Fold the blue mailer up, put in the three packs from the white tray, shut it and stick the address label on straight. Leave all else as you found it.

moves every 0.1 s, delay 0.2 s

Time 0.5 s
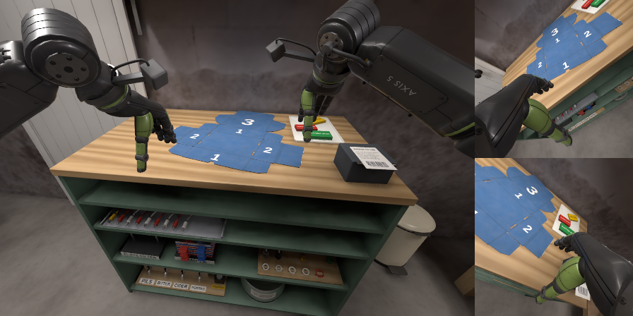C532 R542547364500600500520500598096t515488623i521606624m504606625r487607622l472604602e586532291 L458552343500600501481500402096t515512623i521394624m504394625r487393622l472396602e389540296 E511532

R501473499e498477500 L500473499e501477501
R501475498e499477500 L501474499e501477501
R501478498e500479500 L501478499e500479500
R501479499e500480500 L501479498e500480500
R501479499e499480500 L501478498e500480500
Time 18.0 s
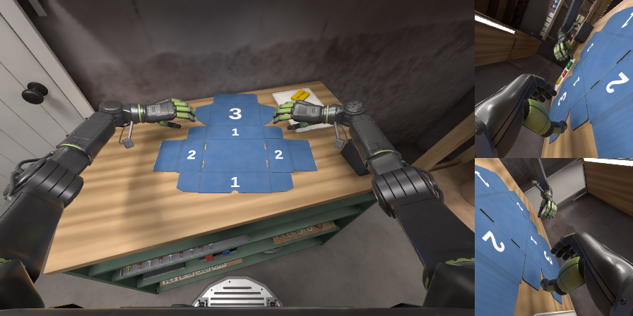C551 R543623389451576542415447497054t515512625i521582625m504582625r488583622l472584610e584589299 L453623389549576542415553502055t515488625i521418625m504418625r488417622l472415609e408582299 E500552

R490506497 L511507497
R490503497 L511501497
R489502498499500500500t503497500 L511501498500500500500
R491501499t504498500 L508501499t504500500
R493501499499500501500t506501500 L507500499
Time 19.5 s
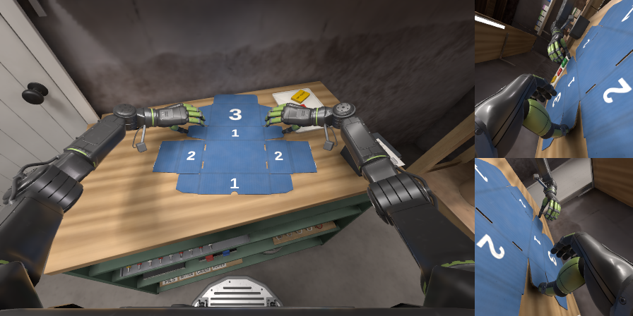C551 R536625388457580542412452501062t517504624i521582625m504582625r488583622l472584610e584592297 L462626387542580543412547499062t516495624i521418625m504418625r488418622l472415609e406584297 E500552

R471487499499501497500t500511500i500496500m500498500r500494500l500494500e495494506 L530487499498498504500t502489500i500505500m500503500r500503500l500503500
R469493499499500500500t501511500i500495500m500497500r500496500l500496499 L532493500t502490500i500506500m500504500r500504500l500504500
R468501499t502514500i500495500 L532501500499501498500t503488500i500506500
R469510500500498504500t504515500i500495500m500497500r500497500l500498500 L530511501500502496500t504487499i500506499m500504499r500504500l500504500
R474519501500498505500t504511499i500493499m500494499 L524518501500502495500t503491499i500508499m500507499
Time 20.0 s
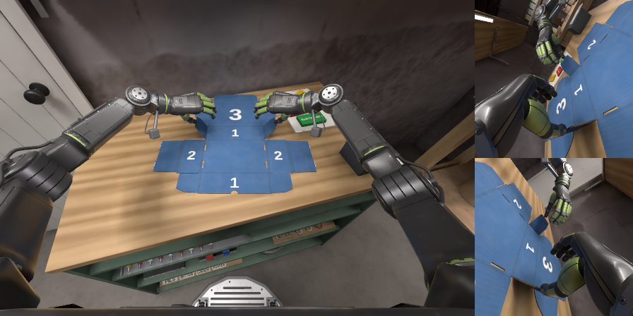C551 R525615390468585542408462506059t512505624i521578625m504580625r488578622l473579609e584589301 L473616389531585543408538494054t512491624i521422625m504421625r488421622l472419610e406577302 E500552

R481522500500498505500t503505500i500491499m500492499r500495500l500496500 L518520500500502495500t502495500i500508499m500508499r500505500l500504500
R490521498501498505500t501502500i500491499m500492499 L510520498501502495500t501497500i500507499m500507499
R498521496501499505500t501502501i500492499m500493500r500495500l500495500 L503520497502501496500t500498500i500507499m500506499r500505500l500505500
R503519496t501503500i500493499m500494500l500497500 L498519497t500497500i500506499m500505500e507510498
R503516498t501507499m500496500 L497516498t501494499i500505499e507505501
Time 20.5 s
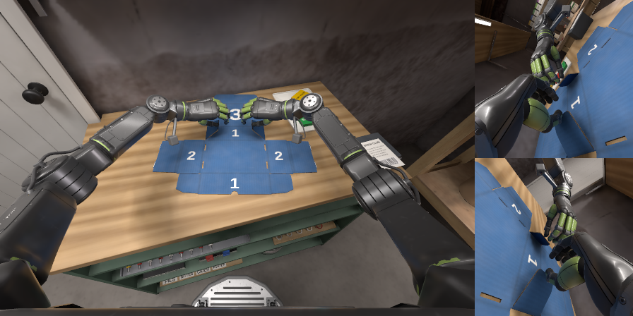C551 R513622389461582542410456503022t515532621i521567624m504571624r488573622l472575609e576593300 L486624387539582542411545497020t516467621i521433624m504430624r488427622l472425610e415584302 E500552

R502512499t499490503i500507502m500502501 L497512499t499512504i500493502m500497502
R502507498t499482504i500511502m500506501r500503500l500502500 L497507498t499519504i500489502m500493501r500497500l500497500
R506492499500500499500t499480503 L495491499500500501500t499521504
R509477499500501497500t500485501i500506500m500505500r500504500l500504500 L492476499499499502500t500516501i500494501m500495500r500496500l500496500
R511469499500501497500t500489500i500504500m500504500r500503500l500504500 L489469499499499503500t500512500i500496500m500497500r500497500l500497500
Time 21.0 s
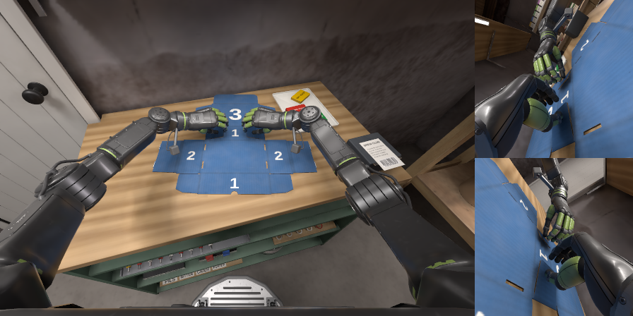C551 R514630388459581542411454502030t515524625i521570625m504570625r488571622l472573609e574595299 L484632387541581542411546498031t514476625i521430625m504430625r488429622l472427610e416587300 E500552

R514469499499501497500i500505500m500505500r500505500l500505500 L487469498499499504500t501505499i500496500m500496500r500496500l500496500
R518469499499501496500t500502499e517483504 L483469498499499504500t501497499i500496500m500496500r500496500l500496500
R522471497498501496500t500503499i500505500m500505500r500505500l500504500e519483503 L479471496498499503500t500497499i500495500m500495500r500495500l500495500
R527477487495498498500i500503500m500503500e520487499 L474477485495502502500t500497500
R530484474491494499500 L471483473491507501500t500499500
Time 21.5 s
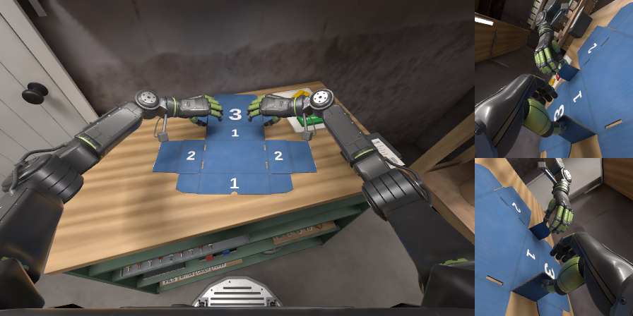C551 R522615388465584541408460505048t515513625i521577625m504577625r488577622l472579609e584589299 L476616387535584542409540495049t515487624i521423625m504423625r488423622l472421610e405577300 E500552

R531490465488490500500 L470489464488510500500e480488490
R530496459487489501500 L472495459487511499500e481492488
R527500456487490501500 L475500456487510498500e481496485
R523503454488491502500t500498500i500503500m500503500r500502500l500503500 L478504453488509498500t500502500i500498500m500498500r500497500l500497500
R517508451490494504500 L484508451490506496500
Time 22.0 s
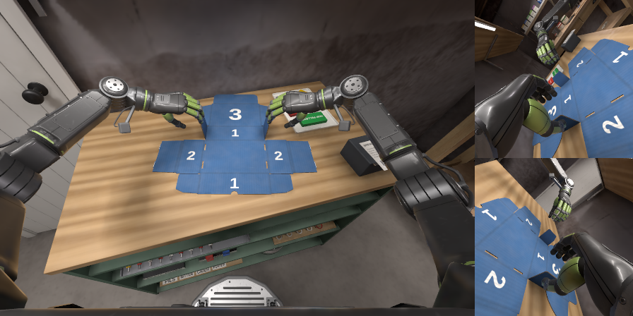C551 R537609374462590522408461500050t515514624i521579625m504579625r488580622l472581609e595586295 L462610372537590523408538500050t515486624i521420625m504421625r488420622l472418610e395572294 E500552

R512513449491497505500 L490513449492503495500t500502500m500498500r500498500
R509516449493499506500e524512462 L493517449493502495500
R507519453494499506500 L494520454494501494500
R503523469496499505500 L497523471497500495500
R499524486498500504500 L500523487499500496500
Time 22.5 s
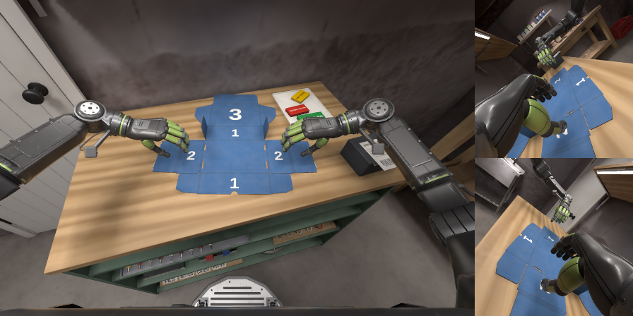C551 R545615347455589503411455499054t515512624i521582625m504582625r488582622l472584609e608591278 L454616345545589503411545501054t515488624i521419625m504418625r488418622l472415610e382574279 E500552

R499515497 L501515497
hold
R500499499
hold
hold
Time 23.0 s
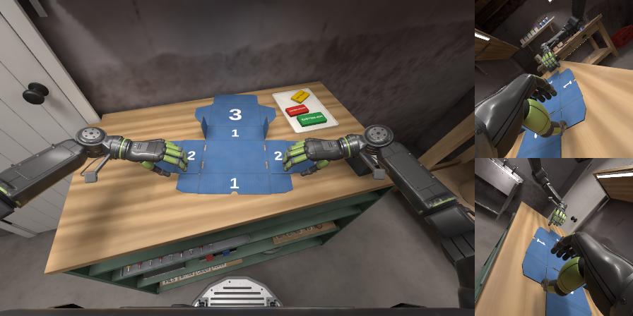C551 R546624338450586500414450500054t515512624i521582625m504582625r488582622l472584609e610596271 L453625337550586500414550500054t515488624i521419625m504418625r488418622l472415610e380579273 E500552

hold
R492515497 L506515498e504505505
R484528494501500500500 L512529497500501500500e508510506
R484522495 L513522497e509511506
R488506498 L510506499
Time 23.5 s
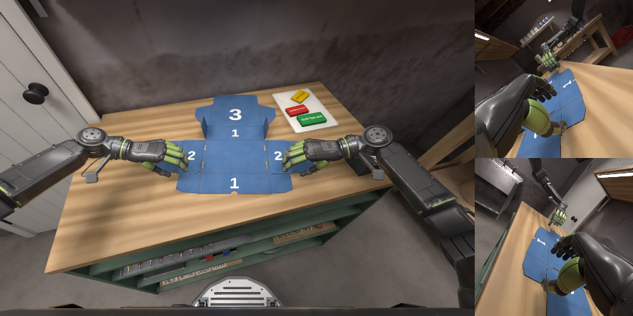C551 R544626338450587500413450500054t515512624i521582625m504582625r488582622l472584609e609597271 L454627337550587500413550500054t515488624i521419625m504418625r488418622l472415610e381579274 E500552

R490501498 L510502498
R490501499t500498501 L511502498t500502500
R491501499t501500501 L509502498
R493502499 L507502499
R495502499t501505501 L506501499t501495501
